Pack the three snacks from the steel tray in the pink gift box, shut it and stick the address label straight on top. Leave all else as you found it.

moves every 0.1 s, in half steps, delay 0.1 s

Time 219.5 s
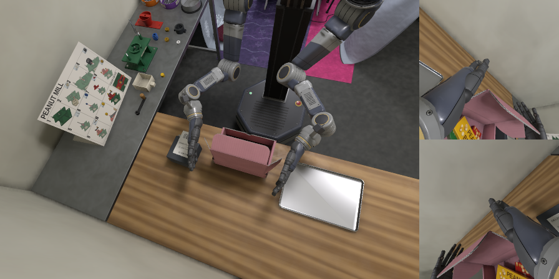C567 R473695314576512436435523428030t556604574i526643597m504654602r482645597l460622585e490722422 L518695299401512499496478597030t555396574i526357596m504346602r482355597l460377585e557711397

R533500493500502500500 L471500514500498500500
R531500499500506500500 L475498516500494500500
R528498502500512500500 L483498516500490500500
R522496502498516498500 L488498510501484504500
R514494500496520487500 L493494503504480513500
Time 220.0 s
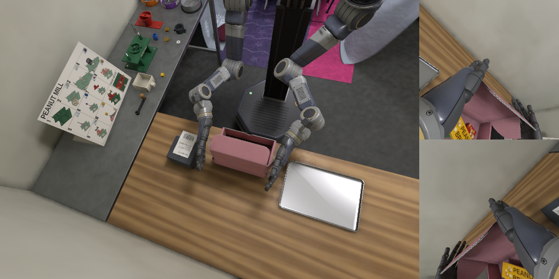C567 R481696312571512431430523432030t556604574i526643597m504654602r482645597l460622585e495725424 L512695302401512493490477597030t555396574i526357596m504346602r482355597l460377585e555712404

R505490497493522481500 L494492499507478521500
R503490494492524476500 L496490497506476523500
R503492494492524476500 L496490497506476523500
R505490495492522476500 L494490497508478526500
R505490495491520480500 L494492499507480521500
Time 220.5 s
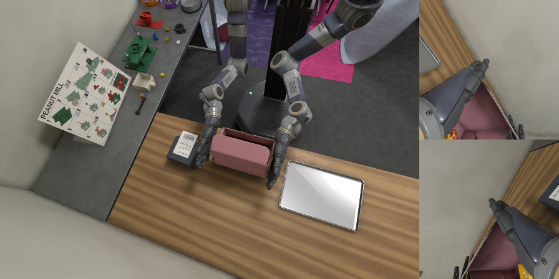C567 R481693310555495417423533446030t556604574i526643597m504654602r482645597l460622585e501727428 L510693301404494472475468591030t555396574i526357596m504346602r482355597l460377585e552712414

R502494498494512489500 L498496502502488512500
R502498500
L500498502
hold
R504498501 L497498504
R510498502 L493498507502500500500l501501500
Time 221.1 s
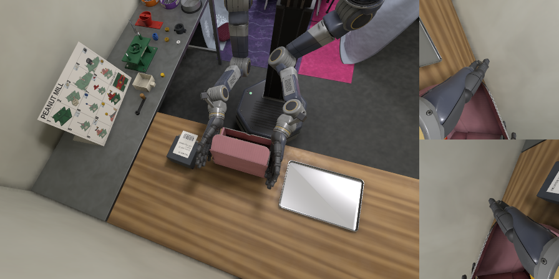C567 R481692309549488414421537450030t556604574i526643597m504654602r482645597l460622585e504728429 L510692300407488465471464589030t555396574i526357596m504346602r482355597l460377585e550710418

R515498506498500500500 L490498515500500502500
R519502521491500505500 L497502530489500502500l500501500
R523506534485498508500 L506506539483500503500l499500500
R523510536485498506500 L508508540487500506500l498499499
R519512531489500502500 L506512535491500505500l497500500
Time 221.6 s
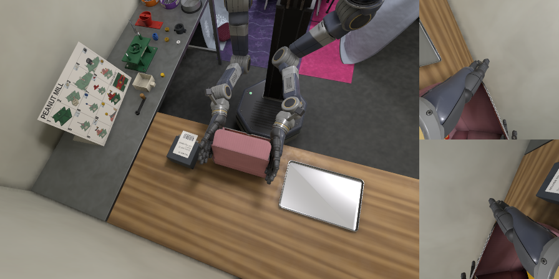C567 R484692314550484415420529448030t556604574i526643597m504654602r482645597l461624584e505730435 L510692306407484466471471591030t555396574i526357596m504346602r482355597l462376583e555715422

R516512527l498499502 L505512531l497502502
R514510525 L506512527l497502502
R514510525501498496500l497498502 L506512527502502502500l497502503
R515510521503496496500l497498501 L502510525l497503503
R512508512l496498501 L499506516l497503504
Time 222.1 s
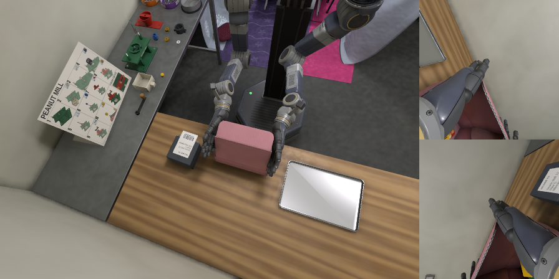C567 R487695322550483415420527447030t556604574i526643597m504654602r482645597l461624584e506732445 L513696313407483466471474592030t555396574i526357596m504346602r482355597l461375582e564721428

Rl497497502 L495502507504502503500l497505505
L495502503
hold
Rl497498503 Ll497504504
R510504500500500500500 L491502505502502500500
R517506497505496509500 L485504508500506490500l496504504
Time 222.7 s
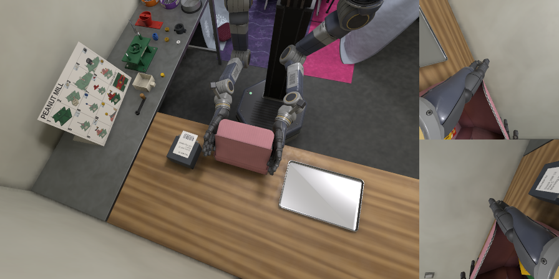C567 R487696323551484415420527447030t556604574i526643597m504654602r482645597l460623584e506733446 L514696314407483466471474592030t555396574i526357596m504346602r482355597l461377585e565722430

R521506493508494513500 L480504509498508486500l496503503
R518502491505496507500l498497503 L481502505499504492500
R512500490 L484498499
R506500485t499500500 L485498492
R503500478t500501500l499496504 L484500485
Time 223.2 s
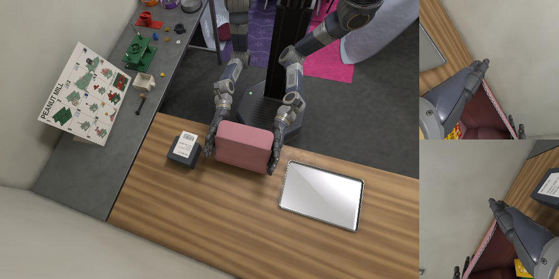C567 R489697321553492416418522447030t556604574i526643597m504654602r482645597l459624584e506732444 L512697314405492469471480593030t555396574i526357596m504346602r482355597l459376584e563721428

R504502476 L482500483l498504505
R503502478l499496504 L484502485l498505505
R506502487l498496504 L487502494l498504505
Rl498496505 Ll498505505
R511502498l498496505 Ll498504504
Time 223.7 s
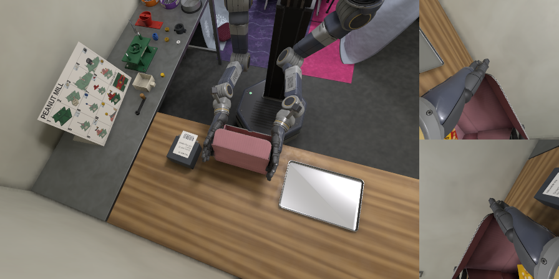C567 R487696316553492416418522447029t556604574i526643597m504654602r482645597l460623585e505731440 L510697309405492468470479593030t555396574i526357596m504346602r482355597l460377585e561720424

Rl498496504 Ll498504504
Rl498496504
Ll498504504
R511502494 L488500500
R508500485l498496504 L485500494l498505504
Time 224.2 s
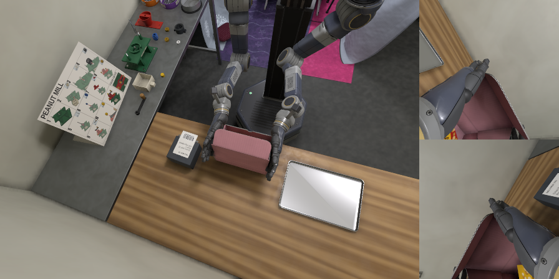C567 R487696316553492415418522447029t556604574i526643597m504654602r482645597l460623585e505731440 L510697309405492468471479593030t555396574i526357596m504346602r482355597l460377585e561720424

R505500481 L483500489e486490486
R505500479 L482498485l499504504e486490484
R506500477 L484500485e491492480
R505500479 L484498487e493492483
R506500485l499497504 L485498492e494494485
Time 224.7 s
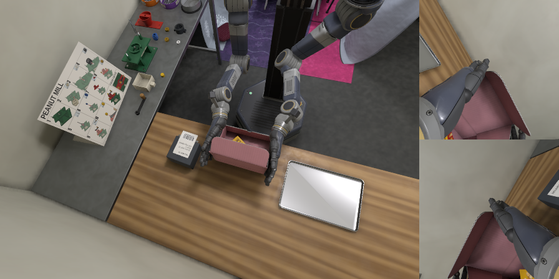C567 R485696312553492416418522447029t556604574i526643597m504654602r482645597l459622585e504730436 L508697304405492469471479593030t555396574i526357596m504346602r482355597l459377585e558718421

R509500491l500497504 Ll500505505e497498491
Ll500505506
Rl500496504
hold
R511498492l499497503 L486498500
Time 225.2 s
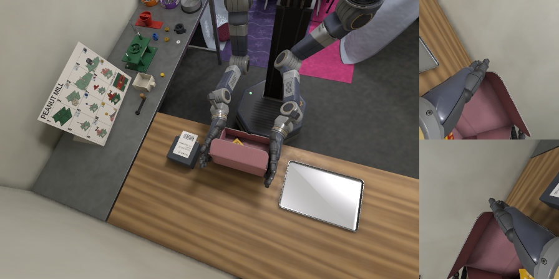C567 R484697310553492415418522447029t556604574i526643597m504654602r482645597l460623585e504730434 L508697303405492468470479593030t555396574i526357596m504346602r482355597l460377585e557717419

R507498481l499496504 L483498489501504504500l499504505
R502498472 L481498481
R501500466 L478498474l500504504
R502500462 L476498470
R502498462 L476496470l500505505
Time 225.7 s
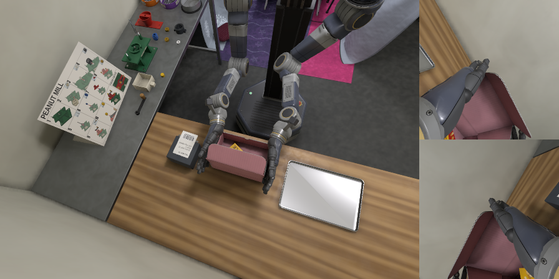C567 R482697304553492415418522447029t556604574i526643597m504654602r482645597l461623584e502728430 L506697297405492469471479593030t555396574i526357596m504346602r482355597l460377586e556715414

R504498464 L476494476l499504503
R507498471l498495506 L477494480
R511498480 L481496491
L484496501l499503502
Rl498494506 Ll499502501
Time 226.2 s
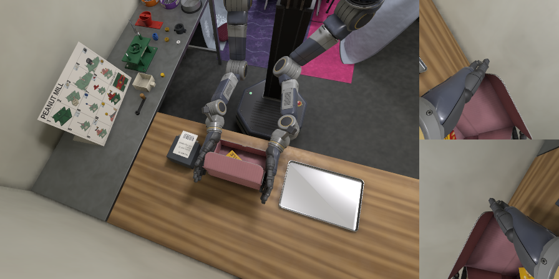C567 R479696297553493415418522447029t556604574i526643597m504654602r482645597l460624584e500725423 L504697290405492468471479593030t555396574i526357596m504346602r482355597l460379587e554712407

Ll499502501
Rl498494506 Ll500502500
R517500497l498494507 Ll500501499
R518502501497500495500 L488498512499500506500l499501499
R521504509495504495500 L493502521499496508500l499501499
R525506518495504495500l499495505 L496506528499496508500l498499498
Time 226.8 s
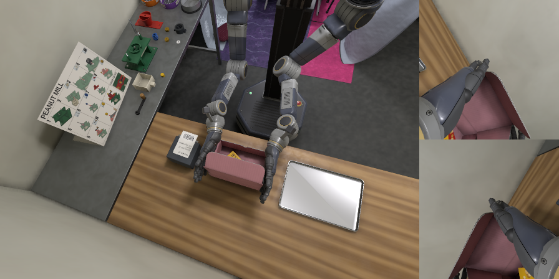C567 R480697297552492415418521447029t556604574i526643597m504654602r482645597l460623586e501725423 L503697290406491468470479593030t555396574i526357596m504346602r482355597l461377583e554713407

R529508521495500495500 L497508530497500506500l498503503
R527508521l498496503 L500508528l497504505
R523510518499498496500l497495504 L498508528l496505507
R521512518501496494500l497496503 L498508526503504505500l496505506
R519512519501494492500l496496503 L496510526505506505500t501500500l495505506
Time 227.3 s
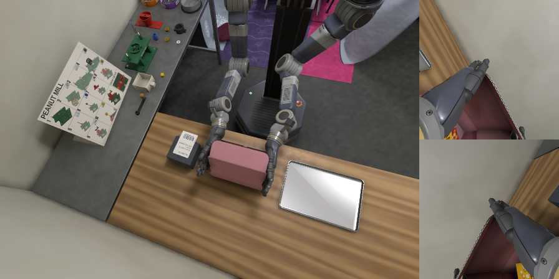C567 R483698303550489414416519449029t556604574i526643597m504654602r482645597l462621587e503728429 L505698296407489466468482593030t555396574i526357596m504346602r482355597l462375581e558717414

R518514517506492491500 L496512526510508504500l495506506
R516514517508490491500l495495504 L496512524512510504500t499500500l494506506
R514516516508488489500 L497512522512514504500t499500500l494506507
R514518516510486489500 L497516522514516502500e500500502
R514514512508488491500l494496504 L495514519512514504500l493506507e498498502
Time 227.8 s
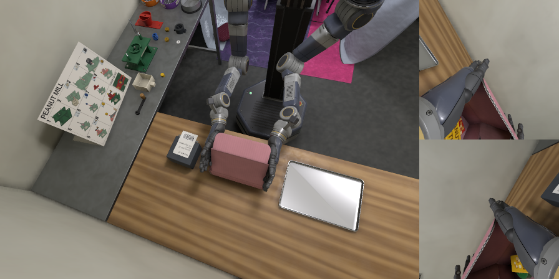C567 R484700308555491417420523445029t556604574i526643597m504654602r482645597l462621586e502729433 L507700301405492471473478594029t555396574i526357596m504346602r482355597l462376583e560719416

L490508513l493507506e498498500
Ll493508507e498498500
Rl494497503
R512506498
Rl494497502 Ll494507506
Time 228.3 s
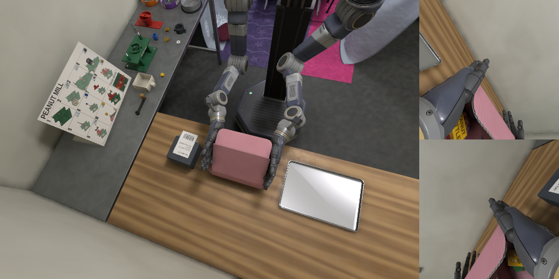C567 R484701310558493419422526442029t556604574i526643597m504654602r482645597l460623585e502729434 L508702303404494474477476594030t555396574i526357596m504346602r482355597l460377584e560718416

R514506498501496494500l495497502 L484504510
R516508501501494494500 L482506511505508507500l494507507
R516510503501492492500l495496503 L483508516507510505500l494506506
R515512506503488492500 L485510518509512506500l494507507
R515514508506488491500l496495505 L485514518509512506500l494508508
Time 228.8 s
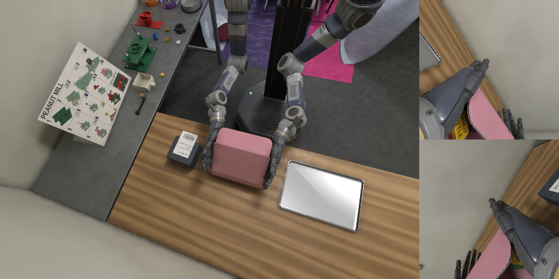C567 R485702311560494420424526440029t556604574i526643597m504654602r482645597l459624583e501730435 L509702304403495477478475594030t555396574i526357596m504346602r482355597l460376583e560719416

R515516508506490491500 L485514518509512506500
R515518506 L485514518509512508500l494509508
R515518506503492492500 L485514518509510508500
R515514505504492490500l495494506 L483512516509508508500l495509508
L482508511507508507500l495509508
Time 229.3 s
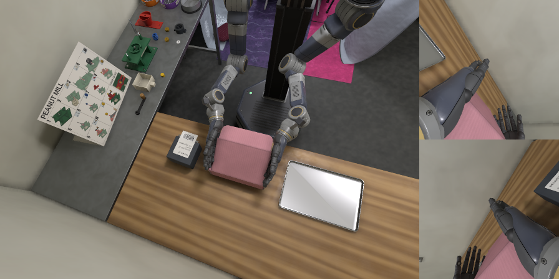C567 R486705314564496424428530438029t556604574i526643597m504654602r482645597l459624583e501730436 L510705306402497481483471594030t555396574i526357596m504346602r482355597l459377584e562720416

hold
Rl497493507
hold
Ll496508508
R514506500l498493507 L484504512
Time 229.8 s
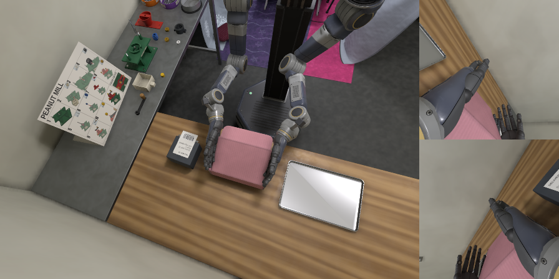C567 R486706314565496424428531438029t556604574i526643597m504654602r482645597l459623584e501730436 L510706306402497482483471594030t555396574i526357596m504346602r482355597l459378585e562720416

R515512505497496495500 L485510516503504509500l497508508
R517514507495498495500 L485514518500504510500
R517516509495498493500 L485516518498506510500l497508507
R492510513497498495500l499497503 L514510504l497503502
R465504519l499498502 L542504492l498500499
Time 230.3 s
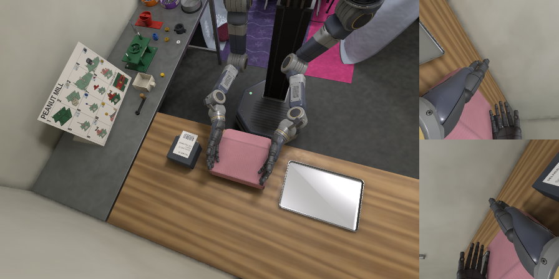C567 R488708315566494425429529436029t556604574i526643597m504654602r482645597l458617591e501731439 L508709309401494484486472595030t555396574i526357596m504346602r482355597l457385593e565722418

R452496537499496506500l499500500 L555494485497508495500
R456488562499490518500l499502499 L553482482491518480500l499498497
R476486575501484529500l503505495 L539478486487526470500l500498498
R501490579502480537500l503505495 L513480494483532465500l505494495
R516496579501476543500l503504496 L498484500482536463500l504493495
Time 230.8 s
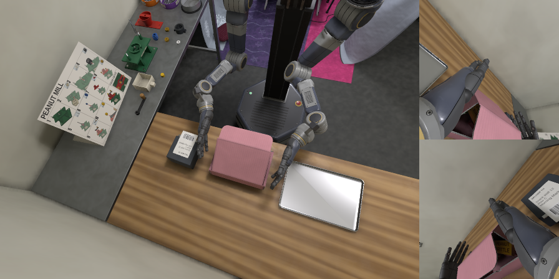C567 R479707330572505431432519430029t556604574i526643597m504654602r482645597l459619590e500732443 L519706305400509500498481598030t555396574i526357596m504346602r482355597l456384590e567722408

R520498578503474545500l501503497 L494486501482536461500l503495496
R522498578503474545500 L492488501482534461500l501498498
R522500578503474545500 L492488501482534463500
R522498576503474545500 L489490502482534463500
R524498577503474545500 L483494503482534461500
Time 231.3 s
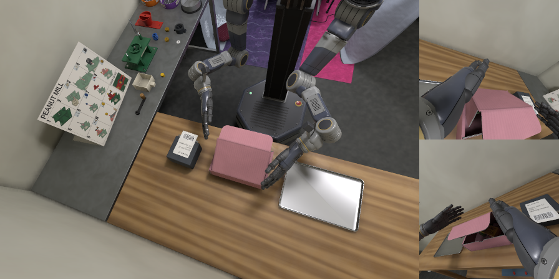C567 R485708352577539450447495415029t556604574i526643597m504654602r482645597l460622586e502733450 L517704306416546527527494596030t555396574i526357596m504346602r482355597l460377585e566714389

R527500569501474545500 L477502506482534461500
R534500554501474543500 L472510510482534463500
R540500539503474543500 L466520511482534463500
R544500527503474545500 L459528514484534463500
R547500520503476545500 L455536515482534463500
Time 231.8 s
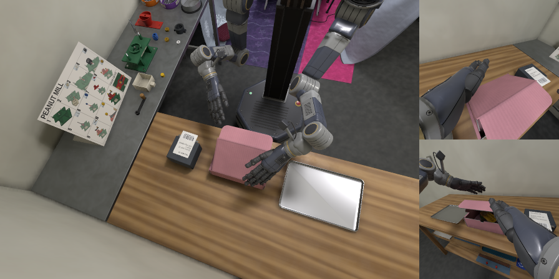C567 R493710368563571468474481405029t556604574i526643597m504654602r482645597l460622586e502733452 L511709309451578539556494583030t555396574i526357596m504346602r482355597l460377585e566705377

R548500516503476543500 L453544517482534463500
R550500514503474543500 L457558515485528469500
R550500514501476543500 L466578513489518478500
R536504504501482533500 L476582510494510489500
R512510488 L487570508496504497500
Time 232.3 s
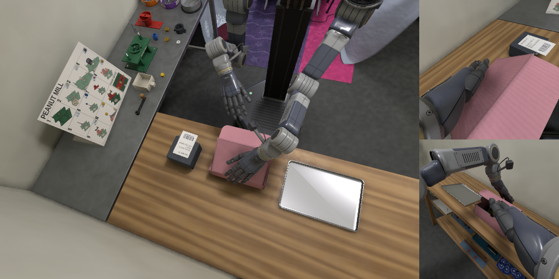C567 R505711372534592482505479402029t556604574i526643597m504654602r482645597l460623586e500733448 L501726312485592536573485567030t555396574i526357596m504346602r482355597l460377585e563700375

R498514477 L493554505498500500500
R492514474 L495542503
R495510483 L497530504t502500500i500501502
Lt502501501i501501502
R500500500 Lt499500502i501501502
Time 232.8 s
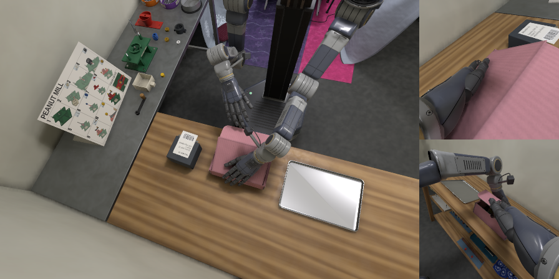C567 R504715366532593483507480402029t556604574i526643597m504654602r482645597l460623586e499732446 L498737312485593534573487567030t557396573i526355594m504346602r482355597l460377585e564703377

L503508509i500503503
Lt497500502i500503504
Lt499501502i500504505
Lt498501502
Lt497500502
R500498502
Lt497500503i500504505
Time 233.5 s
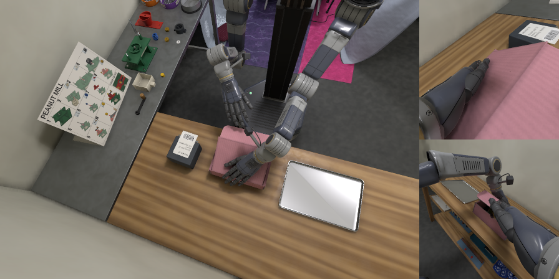C567 R504715366532593483507480402029t556604574i526643597m504654602r482645597l460623586e499732446 L498738312484593534573488568031t557396574i527355595m504346602r482355597l460377585e564703377

Li500505505
R502498502
Lt499501502i501505506
R500504500
R497522493 Lt498500502i501505506
R496538489 Lt496500502
R496538489 Li500504505
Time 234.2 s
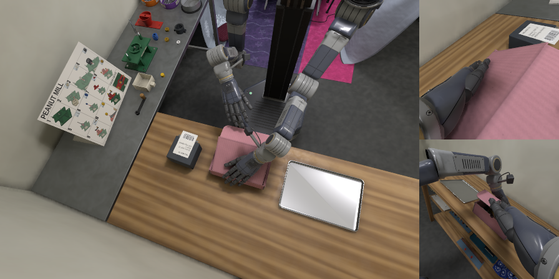C567 R504717366532593483507480402029t556604574i526643597m504654602r482645597l460623586e500732447 L498737312484593533573488568031t557397575i527356596m504346602r482355597l460377585e564703377

R497534491 Lt497500501i500505505
R497528491 Lt496499501i500504505
R498526489 Lt495499501i501504504
R496524485 Lt497500501i501505505
R495522483 Lt499500501i501504505
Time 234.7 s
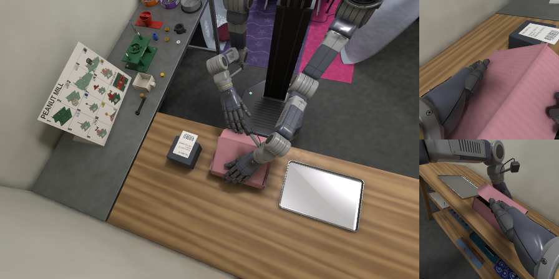C567 R502726363532593483507480402029t556604574i526643597m504654602r483645597l460623586e502733452 L498737312484593533573488568030t555396575i527355595m504346602r482355597l460377585e564703377

R495518481 Li501506506
R495516479r498500500
R494516477 Li500505505
R494514475 Li500506506
R497508483r497500500 Li500507507
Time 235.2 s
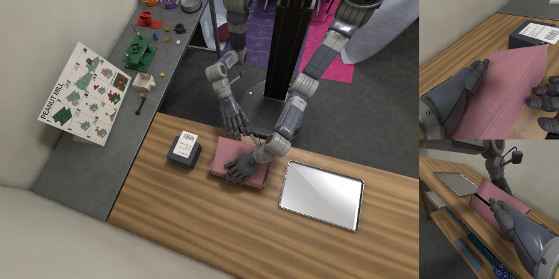C567 R500731357532593483507479402029t556604574i526643597m504654602r484645598l460623586e502733451 L498738312484593534573488568030t555396575i527356596m504346602r482355597l460377585e564703377

Lt500501500
Li500506507
Rm500501498r496501499
R500500500502500500500m500500499 L503506507500502498500t499500500
R500506500m500499500r496501498 L503512507494502501500
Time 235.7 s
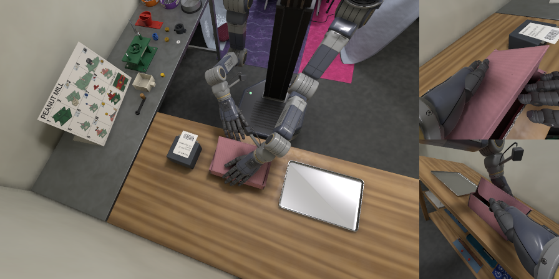C567 R500732355532593482507479402029t556604574i526643597m504654602r483644599l460623586e501733450 L498738312485593534573488568030t555396574i527356596m504346602r482355597l460377585e564703377

R500510500m500500501r496501498 L503516505488502502500
R500510500r496502498 L503518505483502503500i500506507
R500512500 L501520504481502503500t500500501e505528529
R502516502m500500499 L502524500475502506500
R501516506m500501498r497500499 L500528498470502507500t499500501i500505505
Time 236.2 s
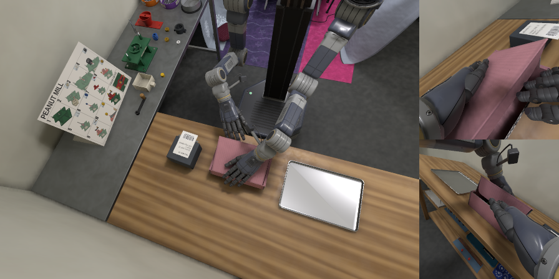C567 R500735355532593483507479402029t556604574i526643597m504654602r482644598l460623586e502733451 L498740311480596520573501568029t554396574i527357598m504346602r482355597l460377585e566709382

R502508511r497500499 L500526498472502508500i500505505
R506498515m500501498 L502522498477500506500t499500501
R508488526r499505494 L502520498481500503500t499500501i500503503
R508478536m500504495 L502518500488500502500
R501462543m500504495r501503496 Li500502502
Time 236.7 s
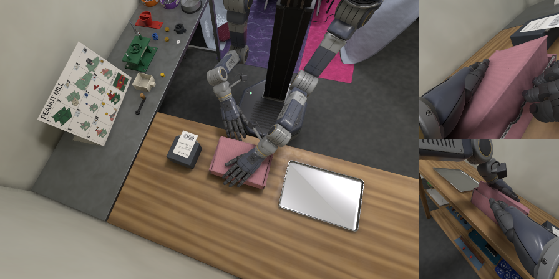C567 R501736359532593483507480402028t556604574i526643597m505651605r480643599l460623586e504733455 L497743308472596496572524565028t555396574i527360601m504346602r482355597l460377585e570717390

R492450547r502500501 L504510503498502498500t499500501
R488444549r502499502 Li500501501
R489448545
R494470527r501499501 L503510505502500498500t500500501i501500500
Li501500499
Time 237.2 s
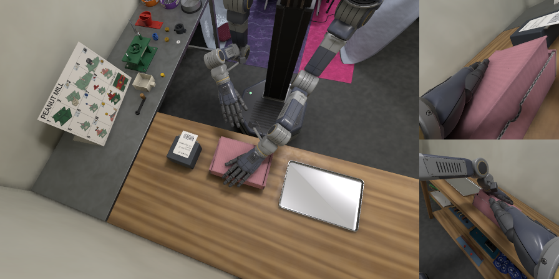C567 R499724371532593483507479402029t556604574i526643597m505653603r482645597l460623586e505733456 L497744308471595493572527564028t555396574i526359600m504346602r482355597l460377585e571718391

L504508503i501499499
Lt501501501i501499499
Lt500501501
Rm500500499 Li500500499
Rt504497502i500498502
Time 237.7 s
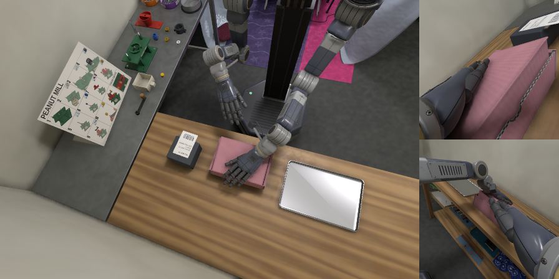C567 R499723372532593483507480402029t556604574i526643597m505653603r482645597l460623586e504733456 L497744308471595494572526564029t556396574i527357598m504346602r482355597l460377585e571718391

Rt520478514i499490511m500493506r500489510l500498502 Lt499501502i500499499
Rt520449532i499481517m501480513r502450523l503475516 Lt498500502
Rt496422545i498473521m502470516r506409503l512434511
Rt452410537i498474516m502468512r507412464l517423481 Lt499500502
Rt446434519i499481510m501476505r505449448l513447458
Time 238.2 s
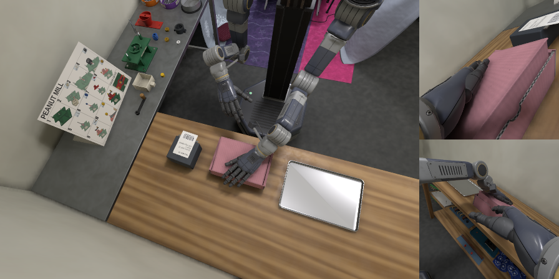C567 R499723372532593483507480402065t570543614i525620617m506625622r487570614l469574603e504733456 L497744308471595494572526564029t555396574i527356597m504346602r482355597l460377585e571718391

Rt457461502l509482464
Rt481483497l504499485 Lt498500502
Rt491496498i500499500m500498500r500500496l501500496 Lt501501502
R490498498496502501500t496511500i500491501m500490500 L502508500494500501500
R473498494489508502500i500487501m500488500 L502512498485500504500
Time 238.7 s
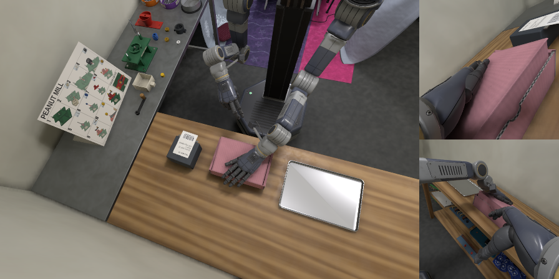C567 R499723372532593483507479402096t516489623i524605625m506606625r490540567l479539560e504733456 L497744308471595493572527564030t555396575i527356597m504346602r482355597l460377585e571718391

R461500492487512504500t500512501i500486500m500488500 L501514496481502505500t500501502
R459500491485512504500i500488500m500488500 L499514496479502505500t500501501
R459500491485512504500i500488500m500488500 L499514496479500505500
R459502491485512504500t500502498i500487500m500488500 L499514496481500505500
R459500489485510504500t500509499i500488500m500488500 L501514496485500504500
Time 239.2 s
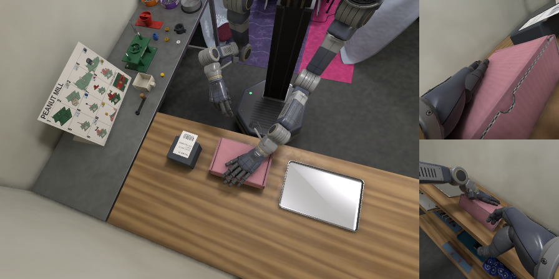C567 R488723369526591468497467406065t515504625i524583625m506585625r490540567l479539560e506733459 L496747305465591476570542557030t554396575i527356597m504346602r482355597l460377585e574722395

R459500489485510504500t500511500i500488500m500488500 L503512496489500502500t499500501
R461500492485512504500t500512500i500495500m500489500 L502510500494500501500t499500501
R461500492485512504500t500511500i500495500m500495500 L502512502t499500501
R459502489485512504500t500511500m500496500 L510490500498506498500t500501501
R459502487485512504500t500502500i500497500r500500499l500500499 L525456496501514494500t501501501
